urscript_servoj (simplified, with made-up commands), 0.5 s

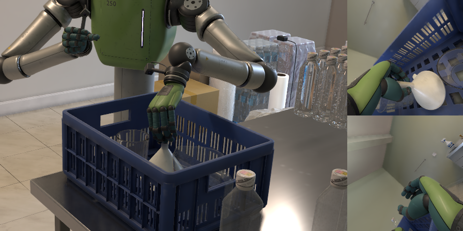R joints 38 32 -66 139 -44 -62 154, 440 17 359, 50 85 18, 80 -53 29, 24, tips 15 27 124, 21 66 125, 4 66 125, -13 68 121, -27 69 109. L joints 48 51 -41 106 43 -76 15, 599 296 156, 12 23 -97, -94 33 -4, 11, tips 15 -35 124, 20 -61 126, 3 -61 125, -13 -55 122, -28 -57 110. Camera 1832 641 692, -91 -24 -35, -27 96 6
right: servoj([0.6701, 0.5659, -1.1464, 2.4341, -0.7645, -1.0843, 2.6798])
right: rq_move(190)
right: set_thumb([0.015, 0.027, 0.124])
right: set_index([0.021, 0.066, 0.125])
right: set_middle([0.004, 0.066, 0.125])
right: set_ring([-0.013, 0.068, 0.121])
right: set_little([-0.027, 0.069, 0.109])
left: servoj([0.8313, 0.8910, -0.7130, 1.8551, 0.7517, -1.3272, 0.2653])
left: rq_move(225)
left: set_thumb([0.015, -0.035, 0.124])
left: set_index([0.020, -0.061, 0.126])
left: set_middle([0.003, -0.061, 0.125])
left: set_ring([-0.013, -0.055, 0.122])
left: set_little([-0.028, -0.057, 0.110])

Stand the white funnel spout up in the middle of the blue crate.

right: servoj([0.6699, 0.5661, -1.1464, 2.4341, -0.7654, -1.0840, 2.6801])
right: set_ring([-0.012, 0.068, 0.121])
left: servoj([0.7946, 0.8824, -0.7246, 1.8338, 0.7187, -1.2794, 0.2678])
left: rq_move(255)
left: set_thumb([0.016, -0.051, 0.118])
left: set_index([0.020, -0.049, 0.121])
left: set_middle([0.004, -0.054, 0.122])
left: set_little([-0.027, -0.057, 0.110])
